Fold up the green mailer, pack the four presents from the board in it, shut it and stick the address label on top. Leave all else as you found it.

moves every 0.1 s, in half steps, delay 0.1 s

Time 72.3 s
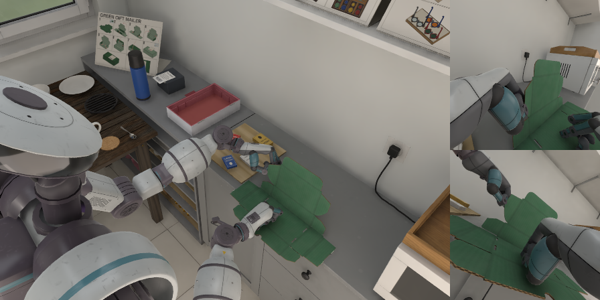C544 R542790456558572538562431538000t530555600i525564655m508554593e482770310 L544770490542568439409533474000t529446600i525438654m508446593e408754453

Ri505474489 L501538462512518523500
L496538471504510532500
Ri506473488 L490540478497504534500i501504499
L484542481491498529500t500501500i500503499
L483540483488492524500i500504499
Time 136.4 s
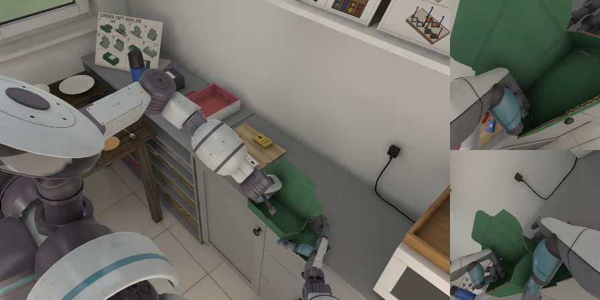C544 R561785442443502582582503557119t496482645i530660630m506627655e555717296 L533785475475594525428499431000t529446600i526440654m509446592e441674496

Rt499501501
Lm500499500
Li498493502m500499501
Rt500502501
hold
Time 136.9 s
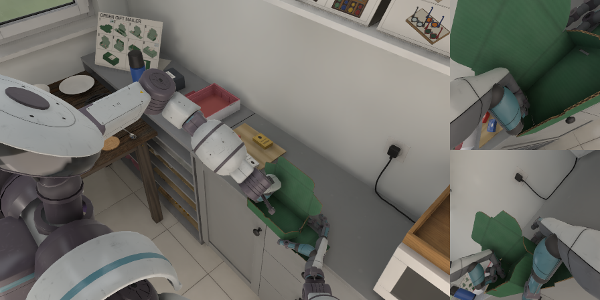C544 R561785442443501582582503557119t496483645i530660630m506627655e555717296 L532785476475593525428499431000t529446600i525438654m509445592e441674496

Li498495501
Rt512498502i500492509m500512495 Li498496501m500500501
R505514494t531489498i500482516m500516493 L499506507491500495500
R505512494t534483493i500487512m500514492 L501498508482500490500i499500500
R505510494t514486493i500496502m500513491 L501494508478500486500i499497501
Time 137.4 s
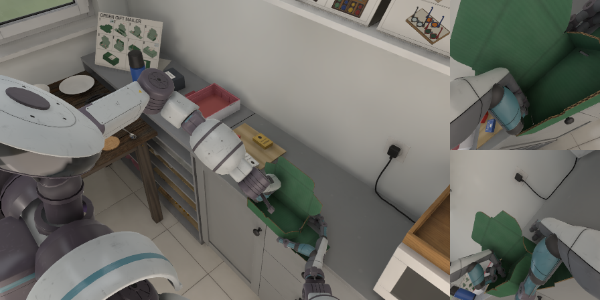C544 R561785442443501582582503557119t516477647i530649642m506640649e555717296 L532784476477595522428499431000t529446600i525436655m509446593e440674497

R505508494t499489492i500506494m500512490 L502490507477500483500i499498500
R504506493t494492492i500510491m500511490 L502488504476500482500i499499500e447496523
R504506493t497491491i500511490m500511490 L503486500477502483500i499501499
R509504486503500503500m500508493 L507492495484512484500i500501500m500500499
R514502480501502496500t500496496 L509500492494522485500i500501500
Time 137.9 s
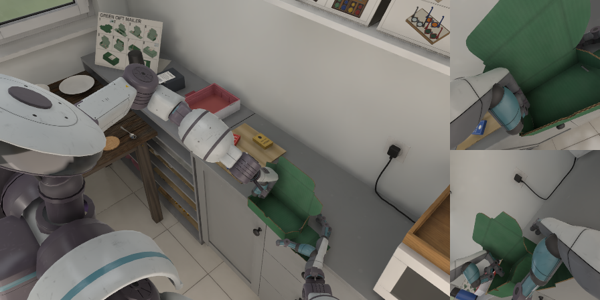C544 R561784442444500583582504556119t522458633i530657633m506657634e555717295 L533781476491600504426496433000t529446600i526439654m509445593e427674503

R517500477500502494500t500498498m500502498 L507504488499528486500i500501500
R515498479498502493500 L507504488502530486500e474502507
R517496480498502490500 L506504490502530486500
R514498480498502490500 L506504490502530486500
R514498480496502492500 L506506490499530486500
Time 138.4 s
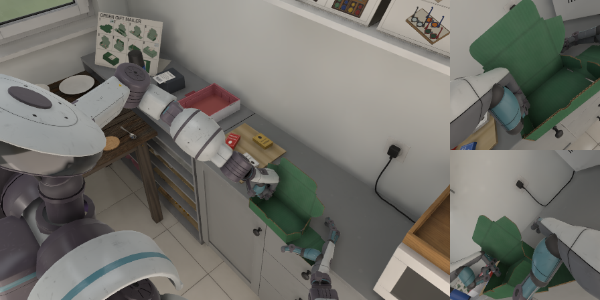C544 R566783436446506584584498555119t521456630i530659631m506660631e556715290 L536781473504600505411506454000t529446600i526440654m509445593e419674505

R515496479495500490500 L509504489499530486500
R522492464492500485500 L511502491500532487500e483500504
R528490448488500480500 L509504492498532490500e492492504
R526486444486498480500 L511504491498534493500e496488502
R520486451483498480500 L509502489498534493500e502488501
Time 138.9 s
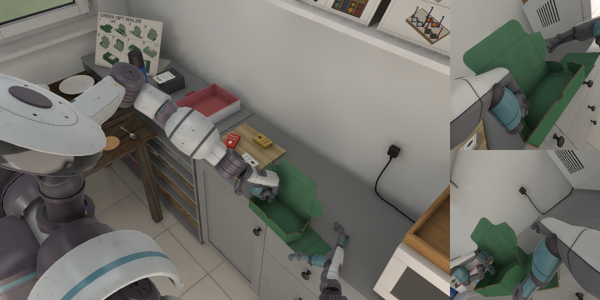C544 R572781427448519583583491554119t521456630i530659631m506660631e557709282 L539782471515599502403515481000t529446600i526440654m509445593e414674506

R511490462479500482500 L511502491496534492500
R502494470477502483500 L509506492497534495500
R497490482479502485500 L512502492497534495500
R495490488478502486500 L511502491498534493500
R492496491481502489500 L506506492497528495500
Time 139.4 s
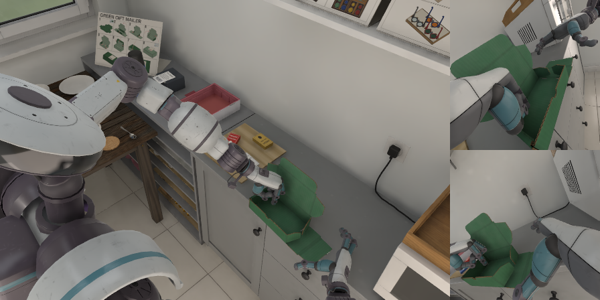C544 R574779419454543578582488556119t521456630i530659631m506660631e557701269 L542782468521598496403521512000t529446600i526440654m509445593e417669506

R491496495486502491500 L507502495498522496500
R491496498488500493500 L507500495497518497500
R491496498487500494500 L505502497498518499500
R491494498488500493500 L507502495500518497500
R492498494488502493500 L505504494500516497500
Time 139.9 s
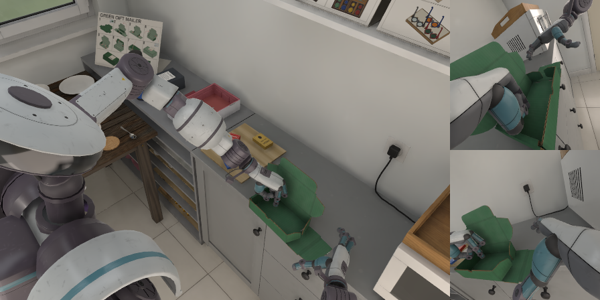C544 R572778417458556571582490557119t521456630i530659631m506660631e550706262 L544782466523597490408525531000t529446600i526440654m509445593e423666505

R495496493488502493500 L505502494498516496500
R496496492485504490500e453552487 L507500495498520496500
R494494495481504489500e457548492 L510502495498528496500
R491496492476504488500 L511504493498532496500
R490492494478504486500 L512502492500534494500
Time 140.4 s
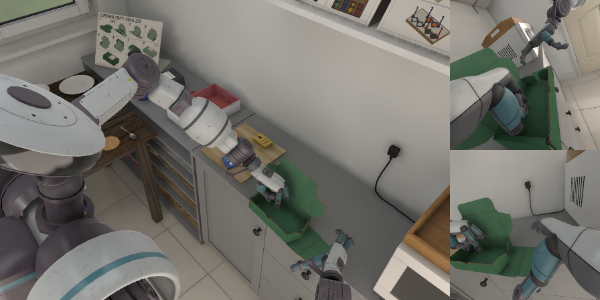C544 R571777415465570563582491556119t521456630i530659631m506660631e537721257 L546782465524596484418529549000t529446600i526440654m509445593e428664503

R490494494480504486500 L509504492498528496500
L504502495498516499500
hold
R500500500 L500500500
hold
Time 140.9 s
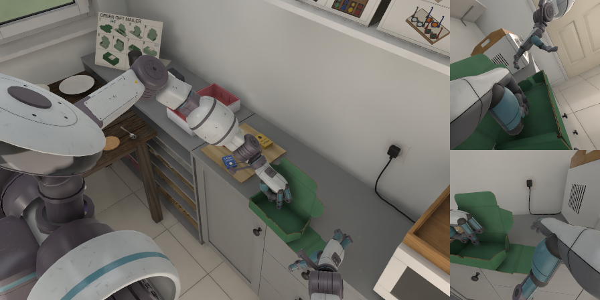C544 R570776413472578556583491555119t522456630i530659631m506660631e534725257 L548782463524595480428531562000t529446600i526440654m509445593e435664501

hold
hold
R498498499
hold
R500500497
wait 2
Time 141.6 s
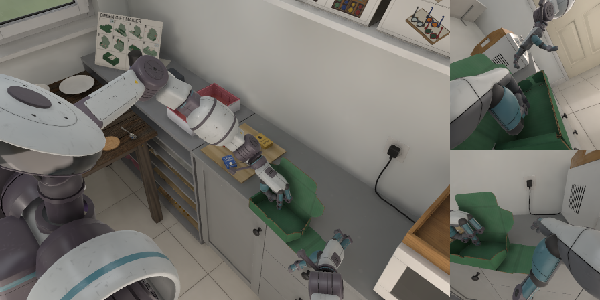C544 R570776413472578556583491555119t521456630i530659631m506660631e534725257 L548783463524595480428531562000t529446600i526440654m509445593e435664501

hold
Rt511506505i501502499m500501500
Rt548536514i503505497m500506501
Rt577577504i505513493m500518500
Rt571613478i506514491m500524495
Rt524625454i505508495m500520493
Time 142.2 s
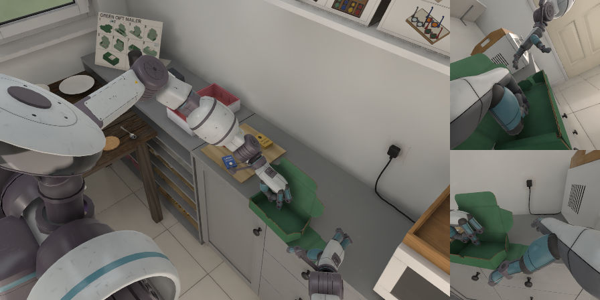C544 R570776413472578556583491555119t586506642i534670626m506675632e534725257 L548783463524595480428531562000t529446600i526440654m509445593e435665501

Rt479600454i503504497m501507498
Rt472553474i501503497
Rt483515495i498495506m500495506
Rt489493510i490465528m499469520
Rt484474518i487424538m499405519
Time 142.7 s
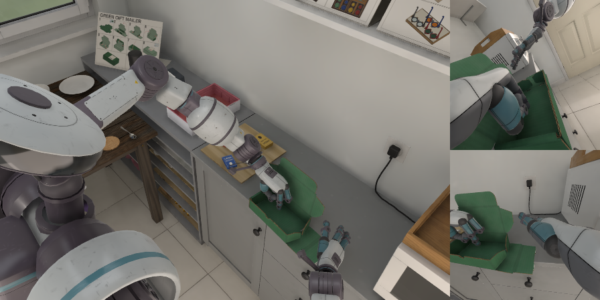C544 R570776413472578556583491555036t584622592i536673625m506684631e534725257 L548783463523595480428531562000t529446600i526440654m509445593e435665501

Rt471457515i492399525m502378474
Rt459447500i498420506m503408449
Rt466458492m503463452
hold
Rt489492495i501494498m500498492
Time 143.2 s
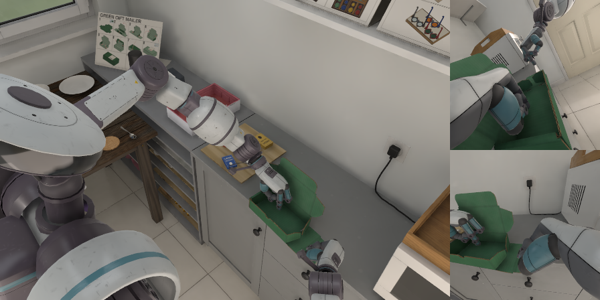C544 R570776413472578556583490555000t540560606i525565655m508555600e534725257 L548783463523595480428531562000t529446600i526440654m509445593e435665501

Rt495498497m500500494
Rt498498498i500498499
Rt498498498i500498500
hold
Rt499500499i500500501
Ri500499500
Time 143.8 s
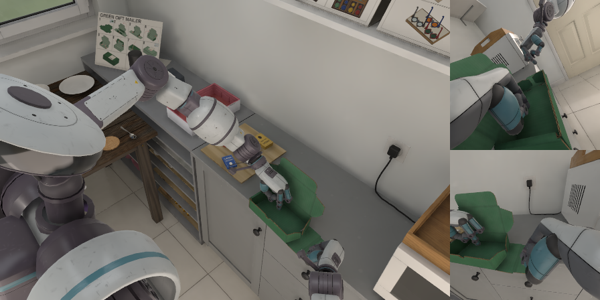C544 R570776413472578556583491555000t530554600i526559653m508555593e534725257 L548783463523595480428531562000t529446600i526440654m509445593e435665501

Ri500500501e511488499
Re524472499
Re530462499
Re531460500
Re530460502
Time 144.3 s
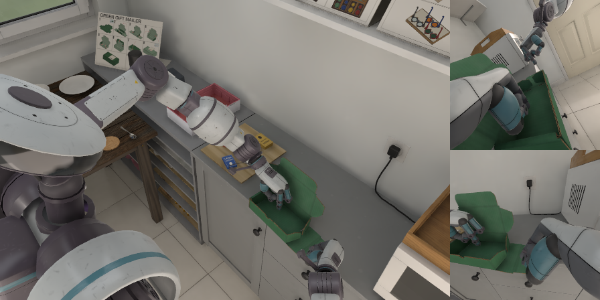C544 R570776413472578556583490555000t530554600i526560654m508555593e538720256 L548783463524595480428531562000t529446600i526440654m509445593e435664501

Re529462503
Re527464502
R497502497498500499500e518474500 L500502500
R490506497502506488500e488512493 L503508497
R481506497507514477500e452554483 L507510498
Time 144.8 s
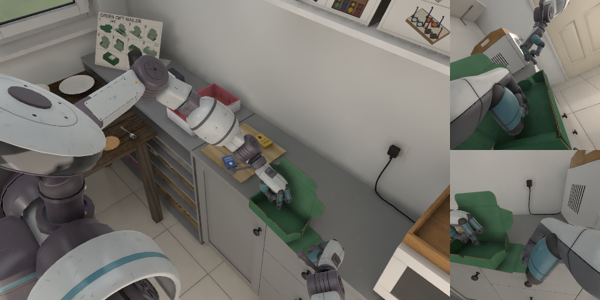C544 R569776413472579555583490555000t530554600i526560654m508555593e545711257 L547783463523595480428531562000t529446600i526440654m509445593e435665501

R474512494509516474500e425584481 L505516497500502500500
R475510492509518471500e409594484 L505516497
R477512493510518469500e398596490 L507514495
R475514495510518469500e389596498 L505518497500502500500
R477516493510520469500e381596504 L503516500
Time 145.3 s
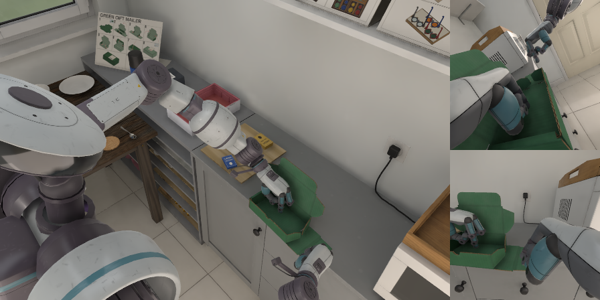C544 R565778412499578563585467542000t530554600i526560654m508555593e527730253 L549787462523595479428531562000t529446600i526440654m509445593e437668499

R478514495510520469500e370594511 L503512500
R477516493510520469500e361592519 L498516499
R475514495510520469500e353586528 L500516500i500501500
R477520493509520471500e350576536 L500522500
R481520495509520471500e368560538 L500526500
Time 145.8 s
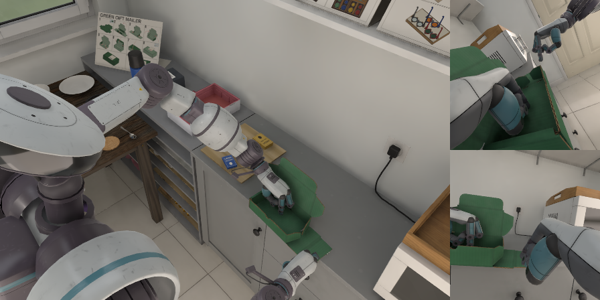C544 R560781410530568567578442524000t530554600i526560654m508555593e495752256 L550789462524595479429532563000t529446600i526440654m509445593e438671498

R486524501512518471500e412540536 L500526500i500499500
R491528508516516472500e450528534
R493528512518514473500e472524539 L501526498
R491528514519514471500e487522544 Li500498501
R491528514517514470500
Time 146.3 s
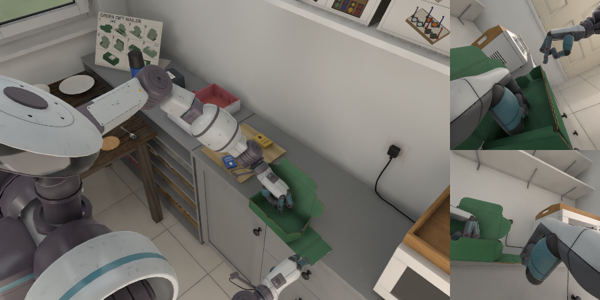C544 R557786410555550567563423506000t530554600i526560654m508555593e475762265 L550789462524595478429532562000t529447600i526441653m509445593e438671498

R494528516516514472500
R503538521512510479500 Li500499500
R515550529
R525538532503502497500
R533512533 Li499498501
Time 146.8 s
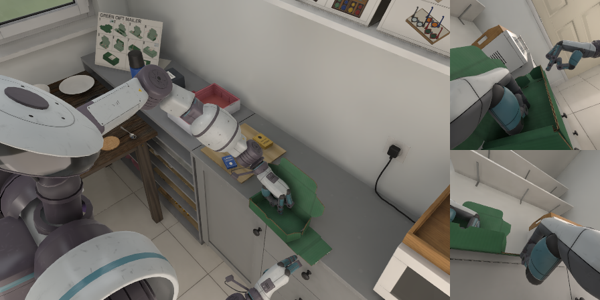C544 R556795414569528566546412490000t530554600i526560654m508555593e477766278 L550789462524595478429532562000t529446600i526441653m509445593e438671498

R528490523500500503500 Li499497501
R515476513499496507500
R510472506501492514500 Li499498500
R512472505502486523500
R513474503502482528500 L500526497
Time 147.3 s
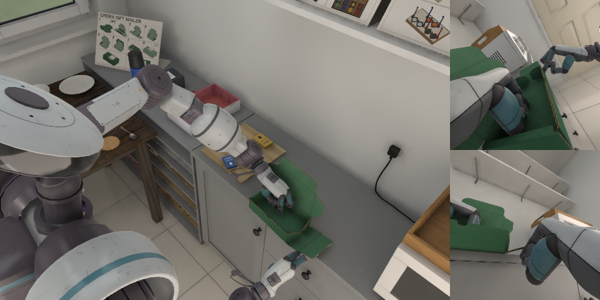C544 R561793419566530568550414490000t530554600i526558653m508555593e480767281 L550789462524595478429532562000t529446600i526440654m509445593e438671498

R512474502502478528500 Li499497501
R507484501500484521500i499502501
R504492501501492511500 Li499498501
R503500503500498503500i499502501 Li499500500
R505502504 Li500501499
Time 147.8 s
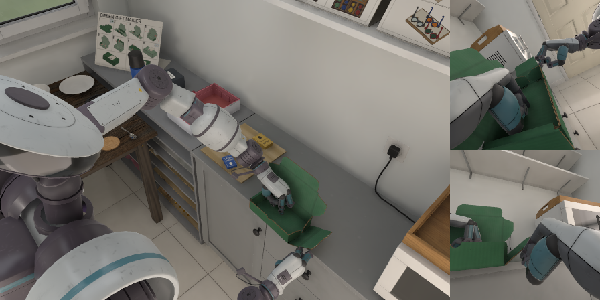C544 R562788420549541577567425497000t530554600i526559653m508555593e483764273 L550789463524595479429532562000t529446600i526439654m509445593e438671498

R503502503500500500500
R506496502501492508500e502496491
R512490502500484518500 Li500502499
R516484500499478526500 Li500503499
R516482500500474528500
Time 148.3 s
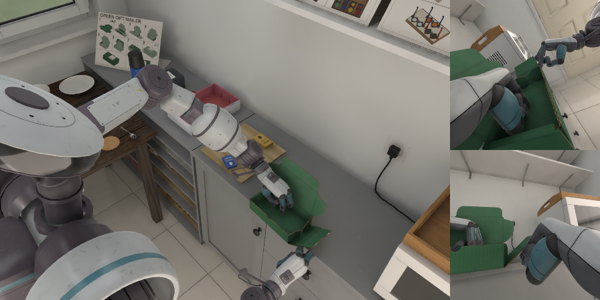C544 R562787420542543580571430501000t530554600i526559654m508555593e484762271 L550789462524595478429532562000t529446600i525438654m509445593e438671498

R516480500500474528500 Li500504499
R517478501497474529500
R519472505492472525500e633424457 Li499498501
R522470508488472524500 Li500501500
R526470506483474523500 Li500503499
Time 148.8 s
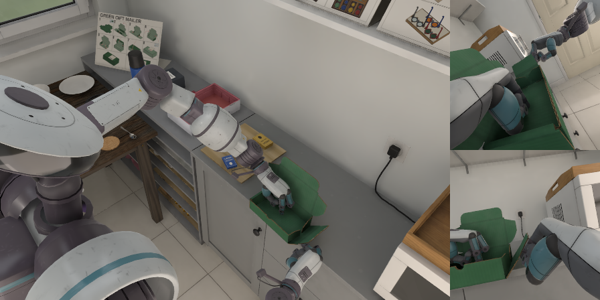C544 R564781421510551585583449521000t530554600i526560654m508555593e503752262 L550789462524595479429532562000t529446600i526439654m509445593e438671498

R526470506483474523500e651372489 Li501505498
R519474511483476520500e625384504 Li501505498
R513480516483480517500e605398515 Li501505498
R507486519483484514500e593406523 Li501506498
R506484521483486511500e582410530
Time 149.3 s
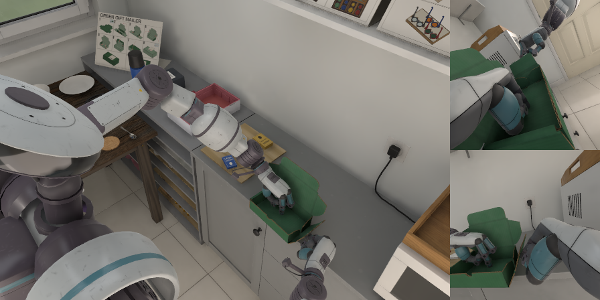C544 R567774423482561577584469545000t530554600i526560654m508555593e538723260 L550789462524595479429532562000t529446600i526440654m509445593e439671498

R505484522481488510500e575414535
R501486524482490509500 Li501505498
R498488524481490507500i500501500
R495486530476494498500
R493488533472498487500 Li501506498
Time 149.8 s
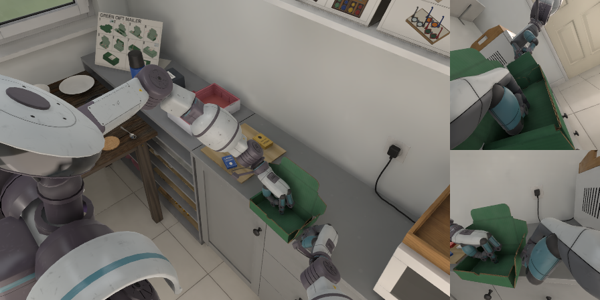C544 R566770428469570565581484557000t530554600i526560654m508555593e556703269 L550789462524595479429532562000t529446600i526440654m509445593e438671498

R485492537471498481500i499502501 Li501506498
R481496539473500482500
R478502539476502485500 Li501505498
R475510539478504486500
R480512533476506485500i500499499
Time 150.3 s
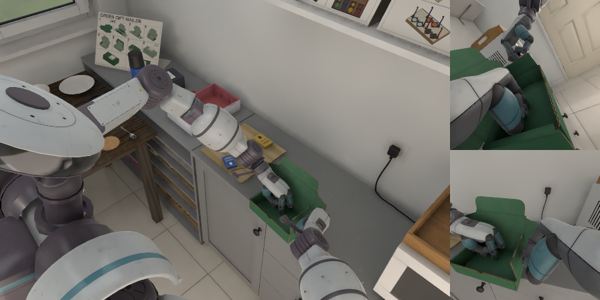C544 R562769436479586547579486560000t530555600i526561654m508555593e564695284 L550789462524595479429532562000t529446600i526440654m509445593e438672498

R484512528473506485500i500499499e513496571
R488512524470506486500i500499499e513492574
R489514522473506485500i500499500e509498573
R488528521479506488500i500501501e501510564
R488536521485504493500i500499500 Li500504499
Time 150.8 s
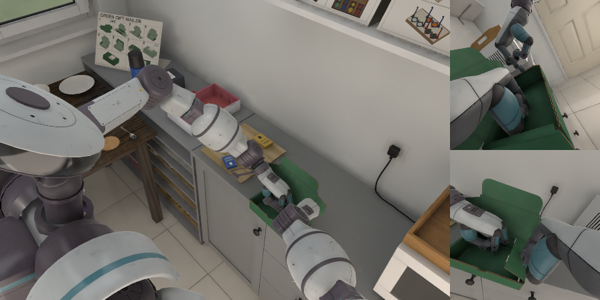C544 R559772441493596526580490559000t530555600i526559653m508555593e567694301 L550789462524595479429532562000t529447600i526441653m509445593e438672498

R493528515491502495500 Li500503499
Ri500498499 Li500502499
Li500504499
Ri500499500
Ri500500501 Li501506498
